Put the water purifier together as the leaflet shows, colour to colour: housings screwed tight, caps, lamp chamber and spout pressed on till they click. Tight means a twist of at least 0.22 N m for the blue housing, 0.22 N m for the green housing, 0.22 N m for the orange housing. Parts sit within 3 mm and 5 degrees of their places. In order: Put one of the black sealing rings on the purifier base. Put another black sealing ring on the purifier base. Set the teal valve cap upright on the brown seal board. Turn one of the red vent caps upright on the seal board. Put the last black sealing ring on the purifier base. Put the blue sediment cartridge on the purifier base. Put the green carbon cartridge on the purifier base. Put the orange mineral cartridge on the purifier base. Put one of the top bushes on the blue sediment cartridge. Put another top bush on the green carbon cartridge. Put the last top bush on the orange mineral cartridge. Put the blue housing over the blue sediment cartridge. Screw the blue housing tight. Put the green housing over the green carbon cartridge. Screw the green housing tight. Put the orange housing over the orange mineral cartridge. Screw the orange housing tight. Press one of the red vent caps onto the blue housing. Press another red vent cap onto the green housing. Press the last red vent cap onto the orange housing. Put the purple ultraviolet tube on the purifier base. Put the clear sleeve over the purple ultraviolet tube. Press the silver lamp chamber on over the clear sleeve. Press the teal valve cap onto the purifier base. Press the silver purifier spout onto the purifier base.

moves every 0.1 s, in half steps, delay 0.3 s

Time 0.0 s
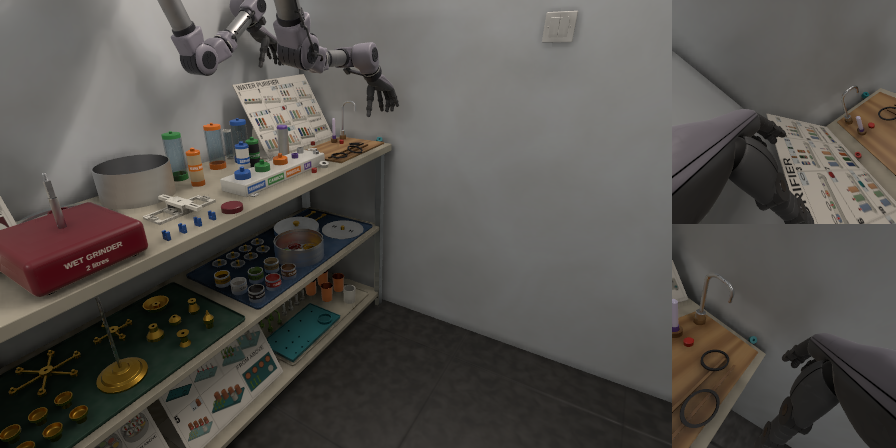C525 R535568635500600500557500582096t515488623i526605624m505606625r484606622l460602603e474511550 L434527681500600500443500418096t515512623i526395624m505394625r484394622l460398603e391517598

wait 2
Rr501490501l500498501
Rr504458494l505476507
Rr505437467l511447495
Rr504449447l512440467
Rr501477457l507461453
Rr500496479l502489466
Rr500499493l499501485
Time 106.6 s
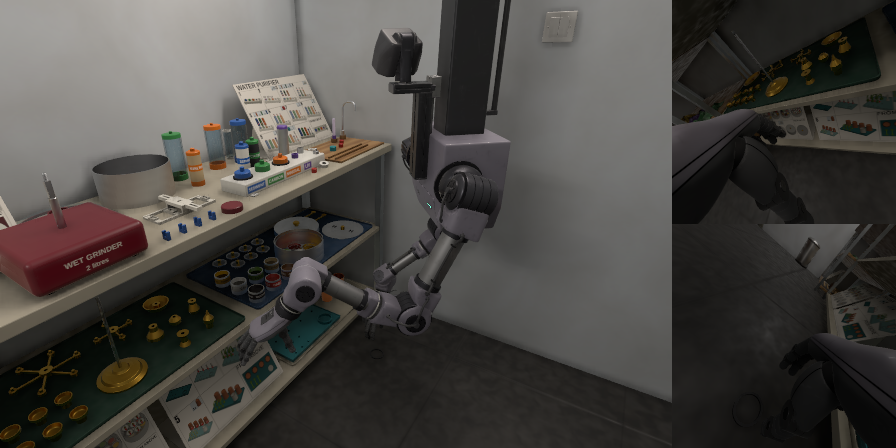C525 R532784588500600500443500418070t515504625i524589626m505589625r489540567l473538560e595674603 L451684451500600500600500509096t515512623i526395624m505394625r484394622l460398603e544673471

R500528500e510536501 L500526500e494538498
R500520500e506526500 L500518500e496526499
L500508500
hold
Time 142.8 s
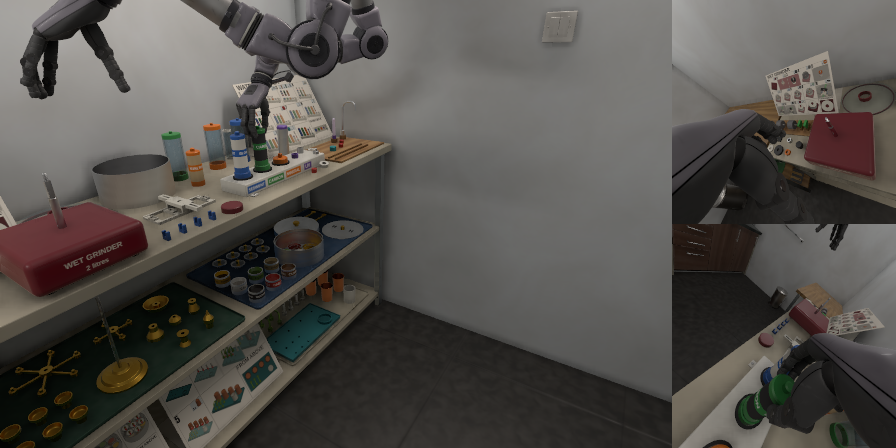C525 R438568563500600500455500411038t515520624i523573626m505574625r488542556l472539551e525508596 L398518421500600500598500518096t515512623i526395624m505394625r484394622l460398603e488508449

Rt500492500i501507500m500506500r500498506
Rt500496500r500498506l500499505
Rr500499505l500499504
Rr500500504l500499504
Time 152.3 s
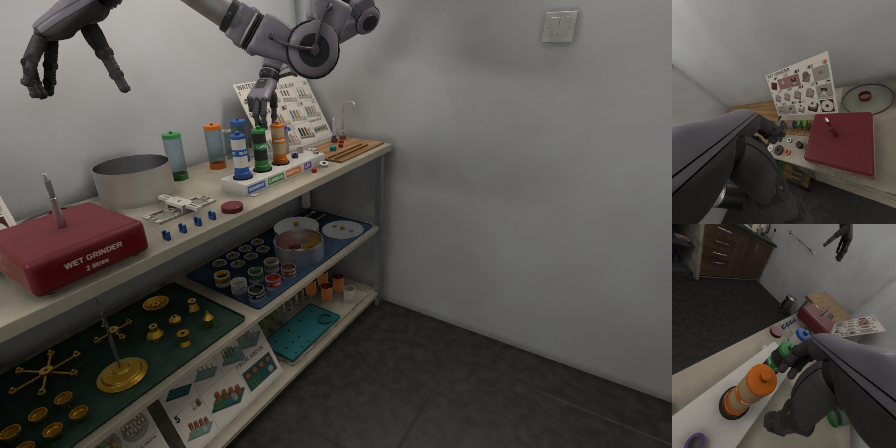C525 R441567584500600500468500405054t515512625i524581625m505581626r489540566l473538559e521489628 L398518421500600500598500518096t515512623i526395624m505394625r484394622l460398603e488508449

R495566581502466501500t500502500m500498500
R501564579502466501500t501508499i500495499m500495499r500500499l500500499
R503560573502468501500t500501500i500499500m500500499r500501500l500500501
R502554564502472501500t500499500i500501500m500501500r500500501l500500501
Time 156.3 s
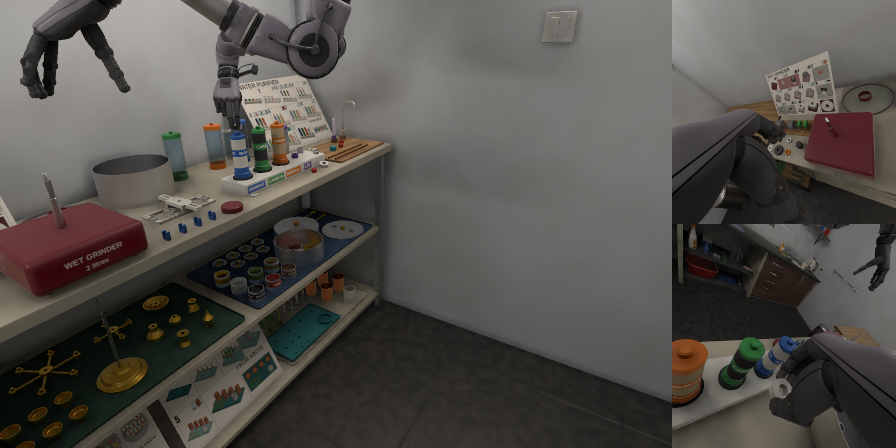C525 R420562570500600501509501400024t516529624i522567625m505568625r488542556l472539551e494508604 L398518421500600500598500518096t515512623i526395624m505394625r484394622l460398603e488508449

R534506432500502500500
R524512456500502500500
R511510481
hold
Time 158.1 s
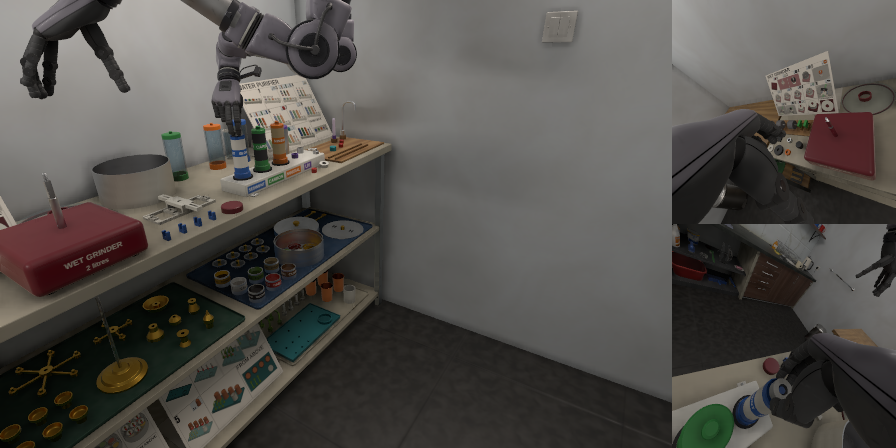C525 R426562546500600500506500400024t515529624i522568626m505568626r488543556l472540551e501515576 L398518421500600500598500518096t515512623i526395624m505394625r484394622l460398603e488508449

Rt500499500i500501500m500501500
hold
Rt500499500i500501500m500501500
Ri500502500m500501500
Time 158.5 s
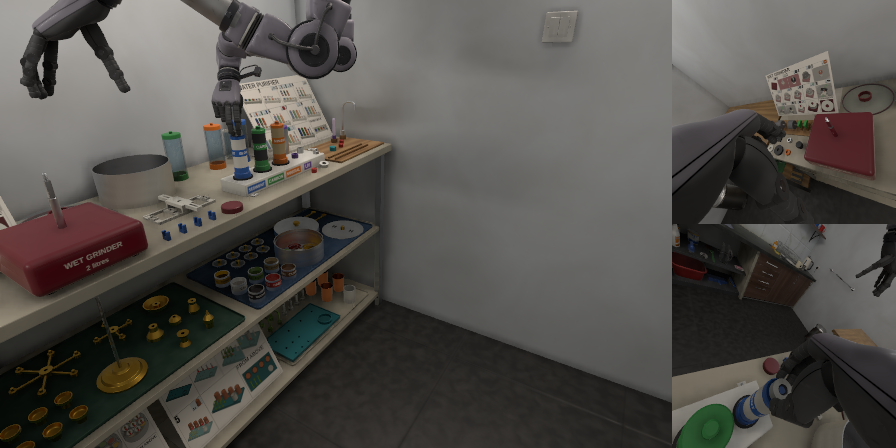C525 R426562546500600500505500400025t515528624i522568626m505569625r488543556l472540551e501515576 L398518421500600500598500518096t515512623i526395624m505394625r484394622l460398603e488508449

Rt500497500i500503500m500503500
Rt500493500i501507500m500506500r500499503l500499502
Rt500492500m500506500r500499505l500499504
Rt500494500r500499505l500499504
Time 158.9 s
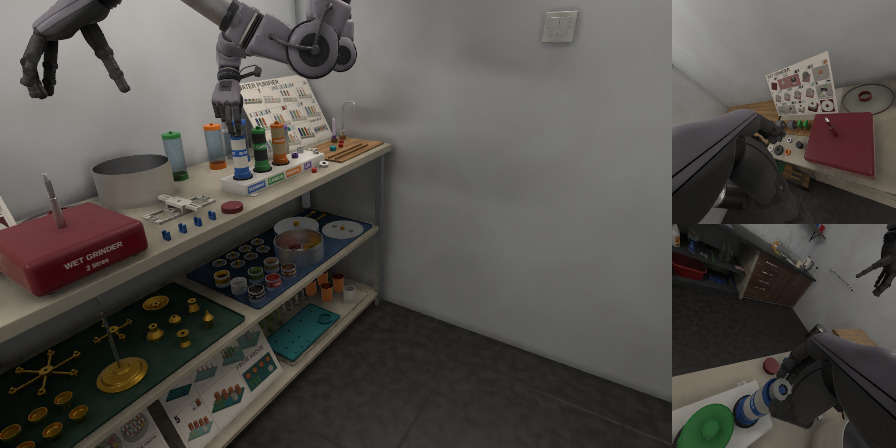C525 R426562546500600500505500400028t515526624i523570626m505570626r488543556l472540551e501515576 L398518421500600500598500518096t515512623i526395624m505394625r484394622l460398603e488508449

Rr500499505l500499505
Rt500498500r500499505l500499504
R501498498r500499504l500499504
R509488493
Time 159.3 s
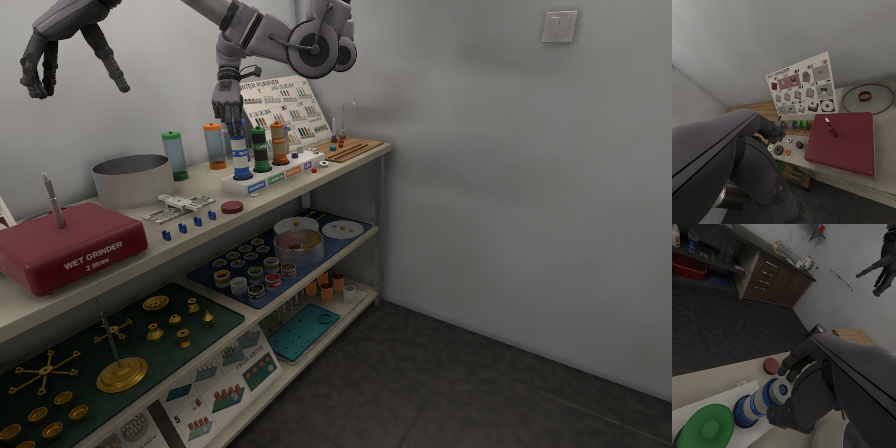C525 R426563546500600500505500400042t515519624i523576626m505576626r488542561l473539555e501515576 L398518421500600500598500518096t515512623i526395624m505394625r484394622l460398603e488508449

R519476486r500499501
R535476476
R547488468
R550512465
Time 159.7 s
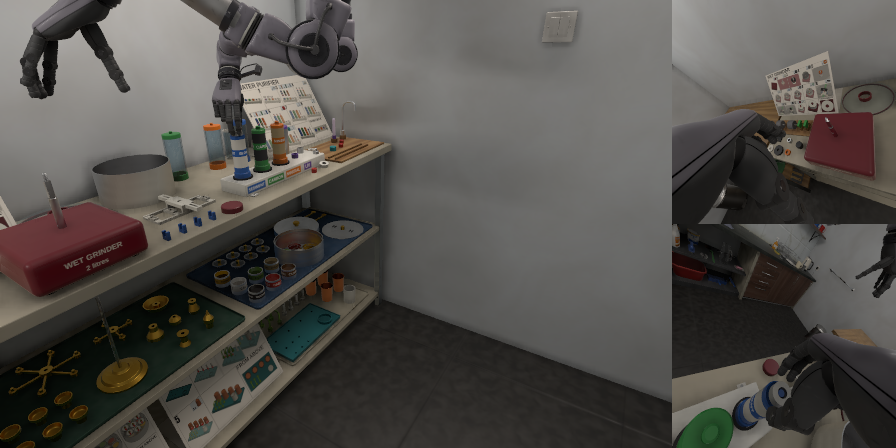C525 R427561546500600500505500400044t515517624i523576626m505577626r489541566l473538559e502515575 L398518421500600500598500518096t515512623i526395624m505394625r484394622l460398603e488508449

R543530471
R525524483
hold
hold
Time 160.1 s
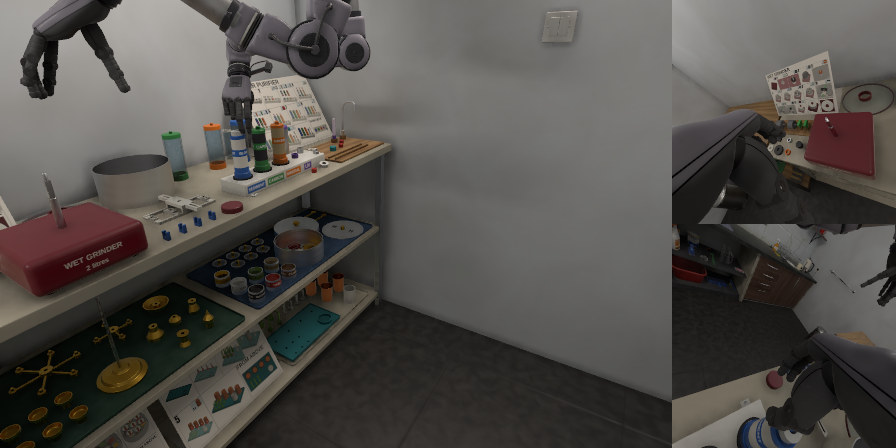C525 R436560539500600500505500400044t515517624i523576626m505577626r489540566l473538559e510515567 L398518421500600500598500518096t515512623i526395624m505394625r484394622l460398603e488508449

hold
B500501500
B498509500
B495522500
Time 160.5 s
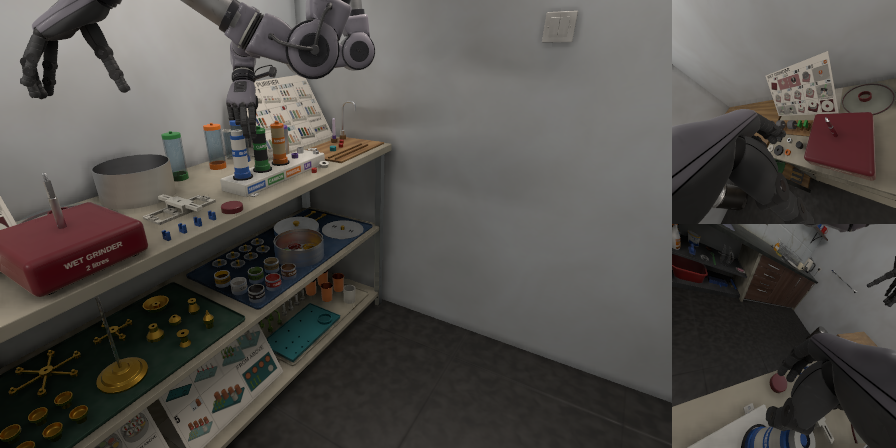C525 R438562538500600500505500400044t515517624i523576626m505577626r489540566l473538559e513515563 L398518421500600500598500518096t515512623i526395624m505394625r484394622l460398603e488508449

R502502495 B492538499
B490550499
B489555499
B489554500
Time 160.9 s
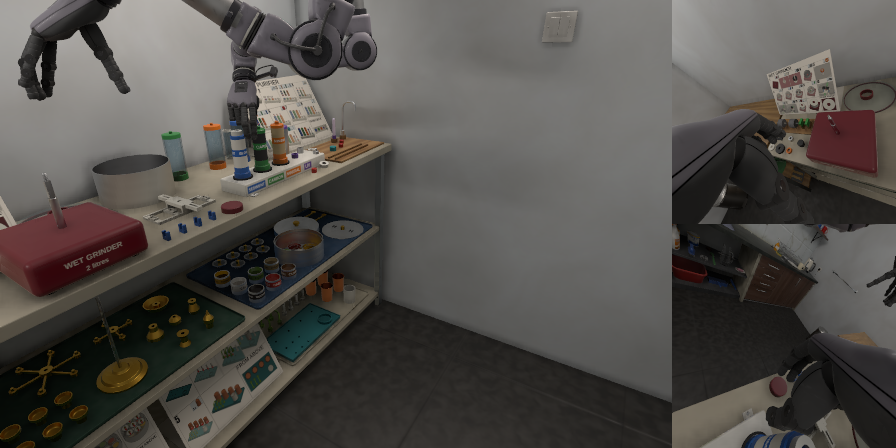C525 R441562533500600500505500400044t515517624i523576626m505577626r489540566l473538559e515515560 L400518417500600500598500518096t515512623i526395624m505394625r484394622l460398603e490508446

B490546500
B493534500
B496519499
hold
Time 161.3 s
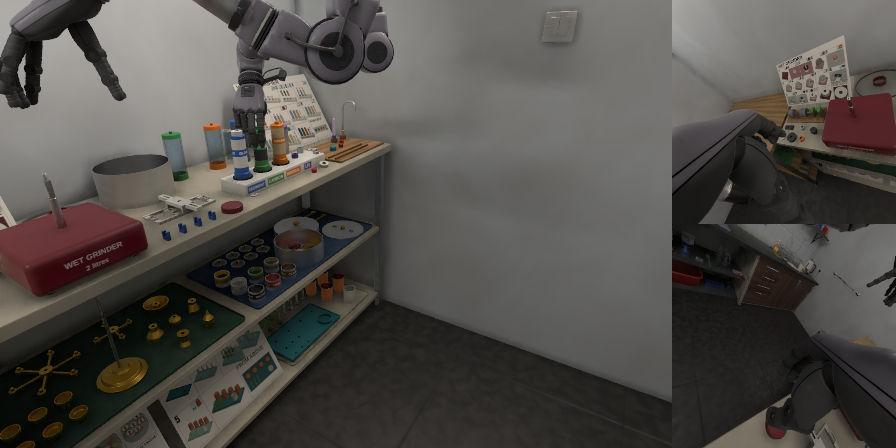C525 R449563511500600500505500400044t515517624i523576626m505577626r489540566l473538559e523515539 L409518395500600500598500518096t515512623i526395624m505394625r484394622l460398603e498508425

hold
hold
hold
hold
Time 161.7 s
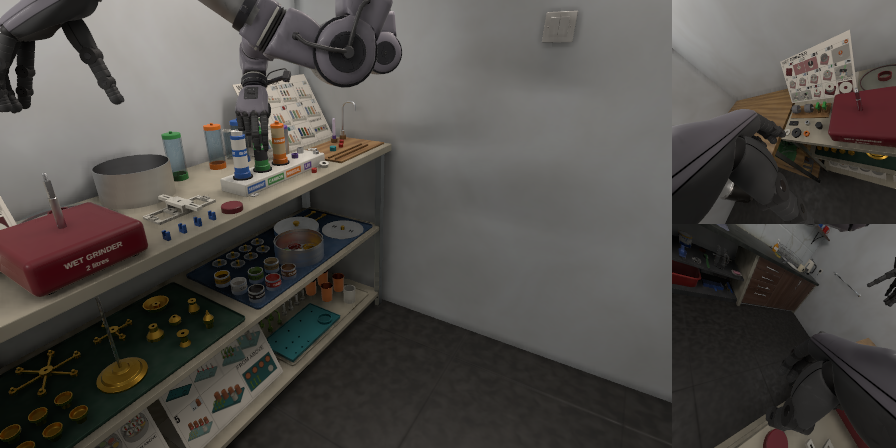C525 R452563505500600500505500400044t515517624i523576626m505577626r489540566l473538559e527515530 L412518389500600500598500518096t515512623i526395624m505394625r484394622l460398603e501508416

hold
R502502516502516501500t500499500i500501500m500501500
R504506532502534501500
R508510547503550503500
R506510553502556505500
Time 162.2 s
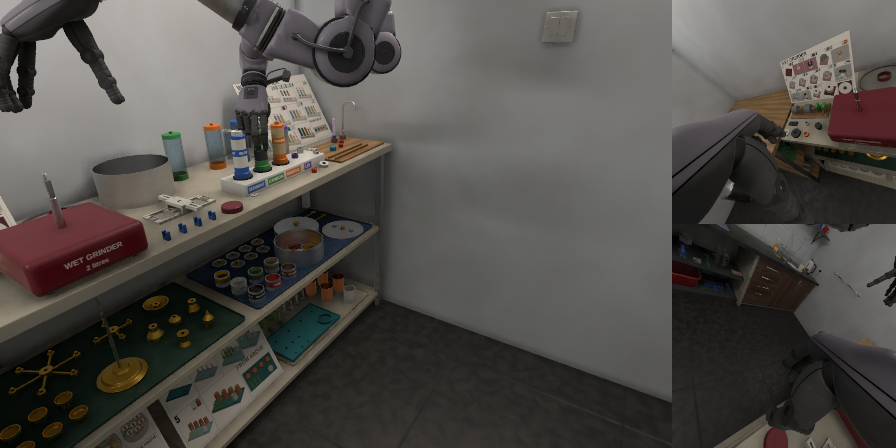C525 R452563505500600500505500400044t515517624i523576626m505577626r489540566l473538559e527515530 L411518389500600500598500518096t515512623i526395624m505394625r484394622l460398603e501508417

R507512555502560505500
R507512560502564505500
R508512558502564505500
R507512560503564508500
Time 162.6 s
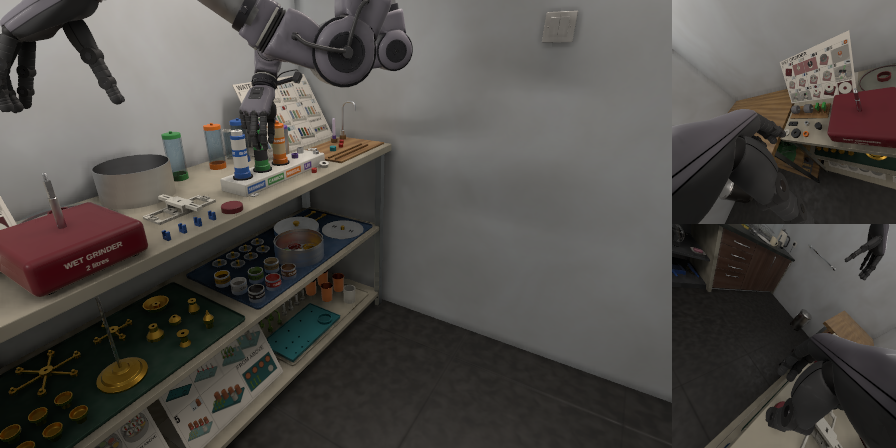C525 R453564514499600502474501404045t515517624i523577626m505578626r489540566l473538559e536513540 L411518389500600500598500518096t515512623i526395624m505394625r484394622l460398603e501508416

R507514560503564508500
R507514560503566508500
R507514560503566508500
R507514560502566510500
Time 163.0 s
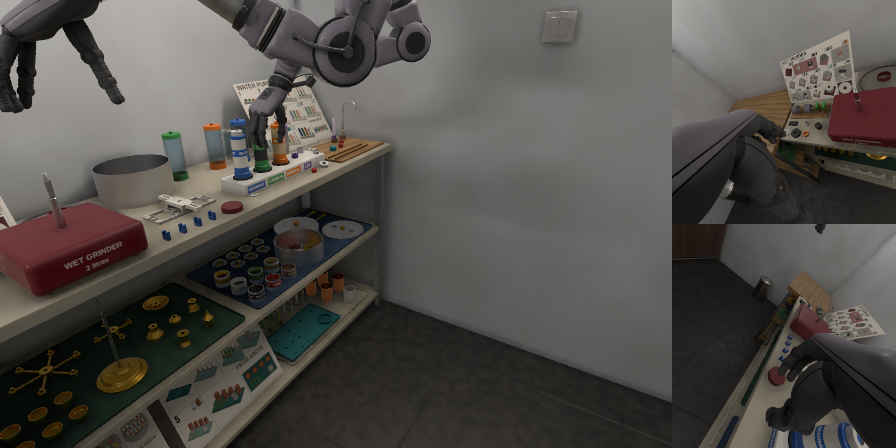C525 R454567526497600504433501425045t515517624i523577626m505578626r489540566l473538559e549508547 L411518389500600500598500518096t515512623i526395624m505394625r484394622l460398603e501508416

R510514559502564510500
R511514559501564509500
R512516558501566509500
R515518557502566510500
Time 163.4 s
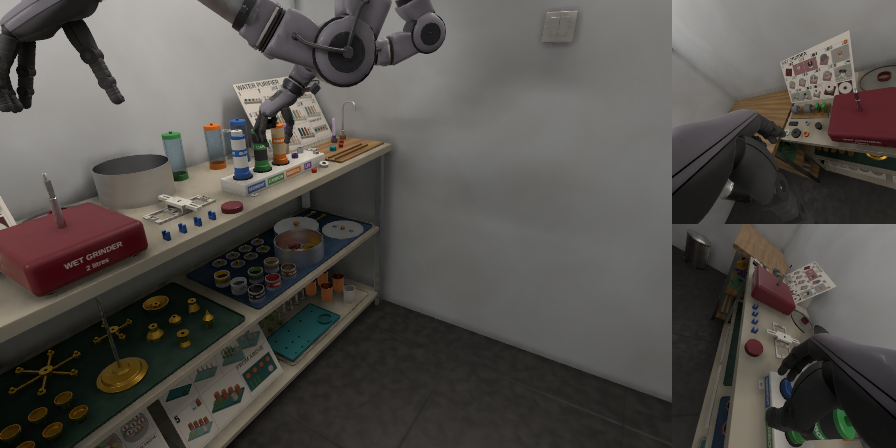C525 R455569539495600507407497464045t515517624i523577626m505578626r489540566l473538559e558503548 L411518389500600500598500518096t515512623i526395624m505394625r484394622l460398603e501508416

R516518553502564512500
R519518552500564511500
R522520555500566511500
R523520553500564511500
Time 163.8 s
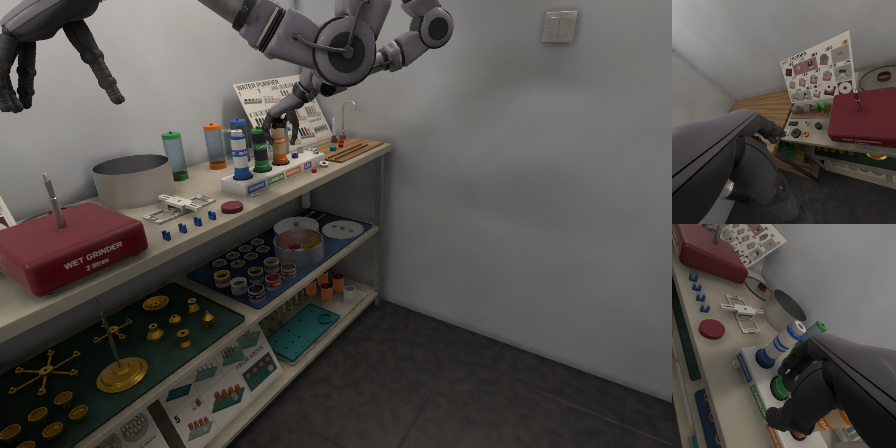C525 R458572551493599509401492509046t515517624i523577626m505578626r489540566l473538559e562501547 L411518389500600500598500518096t515512623i526395624m505394625r484394622l460398603e501508416

R525522552499564513500
R529522549499564513500
R531522548499564513500
R532522547497564512500
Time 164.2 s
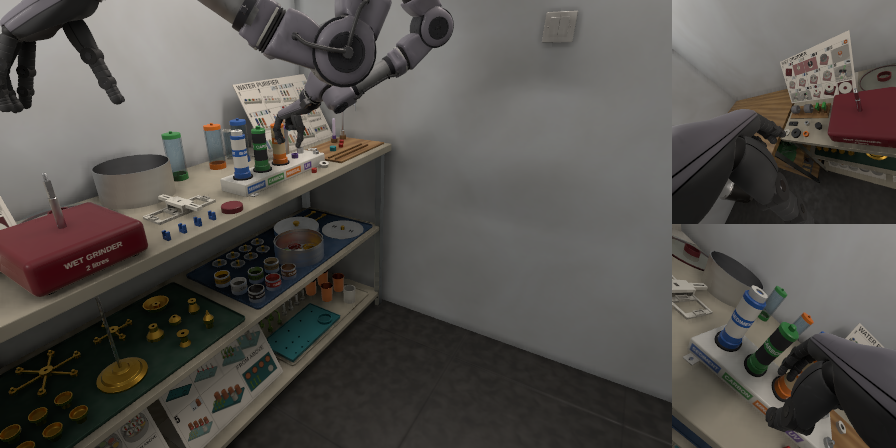C525 R462576562490599512416485552046t515517624i523577626m505578626r489540566l473538559e562500549 L411518389500600500598500518096t515512623i526395624m505394625r484394622l460398603e501508416

R530522546497564512500
R532522547496564514500
R532522547496564514500
R531524548496564514500
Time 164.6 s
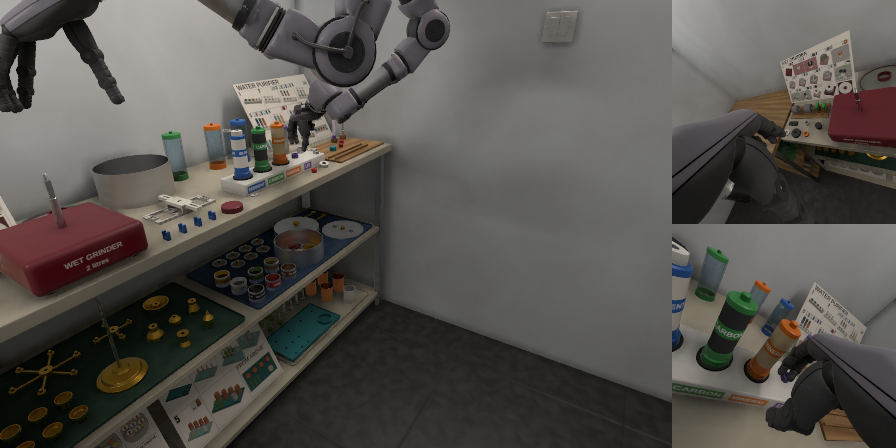C525 R468581572487598515450480584046t515517624i523577626m505578626r489540566l473538559e560502549 L411518389500600500598500518096t515512623i526395624m505394625r484394622l460398603e501508416

R532524547494564513500
R532524547494564515500
R532524547494564515500
R531524544494564515500
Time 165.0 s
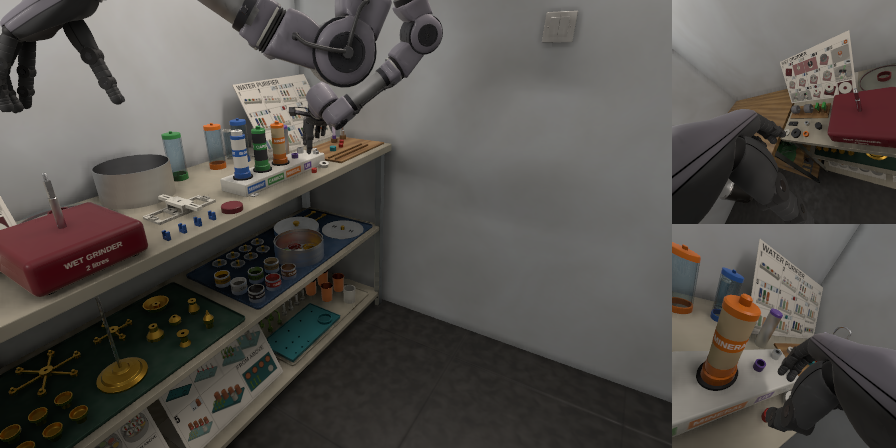C525 R475585582484597519494480598046t515517624i523577626m505578626r489540566l473538559e555504551 L411518389500600500598500518096t515512623i526395624m505394625r484394622l460398603e501508416

R528522541494558513500
R527522538493552512500
R520524528494540508500
R514522519495530507500
